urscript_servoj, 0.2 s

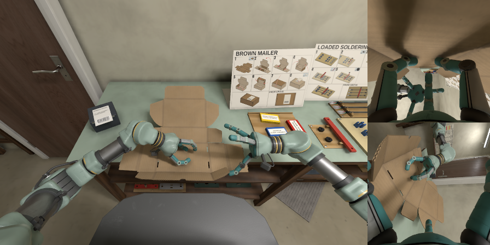R joints 18 52 -32 101 -66 67 116, 415 -152 974, 8 98 -16, 64 7 77, 142, tips 0 -108 127, 94 54 130, -95 55 129. L joints 37 27 -53 103 -131 73 67, 448 -20 871, 7 -72 -69, 83 43 -36, 42, tips 0 22 143, 23 -21 145, -28 -16 146. Torso joints 427. Base. Head 0 49. Camera 101 0 1460, 66 0 -75, 0 -100 0
servoj([0.3147, 0.9058, -0.5510, 1.7711, -1.1555, 1.1737, 2.0266]) # right
rq_move(0) # right
set_thumb([0.000, -0.108, 0.127]) # right
set_index([0.094, 0.054, 0.130]) # right
set_middle([-0.095, 0.055, 0.129]) # right
servoj([0.6394, 0.4789, -0.9309, 1.8022, -2.2852, 1.2818, 1.1627]) # left
rq_move(181) # left
set_thumb([0.000, 0.022, 0.143]) # left
set_index([0.023, -0.021, 0.145]) # left
set_middle([-0.028, -0.016, 0.146]) # left
set_torso([0.427])
set_base([0.000, 0.000, 0.0000])
set_head([0.0011, 0.8485])

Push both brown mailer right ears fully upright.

servoj([0.3159, 0.9288, -0.5387, 1.7135, -1.1291, 1.2437, 1.9648]) # right
set_thumb([0.000, -0.109, 0.128]) # right
set_index([0.095, 0.055, 0.128]) # right
servoj([0.6270, 0.4694, -0.9404, 1.7766, -2.2796, 1.2795, 1.1537]) # left
rq_move(169) # left
set_thumb([0.000, 0.030, 0.146]) # left
set_index([0.028, -0.017, 0.146]) # left
set_base([0.000, 0.000, -0.0005])
